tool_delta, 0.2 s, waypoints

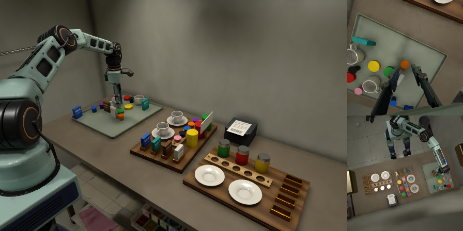R -295 535 1111, 0 100 -1, 6 -1 -100, 43. Base. Camera 1424, -1 49 87, 100 1 0

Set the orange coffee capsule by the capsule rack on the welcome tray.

R500500512501500500500 B500500500
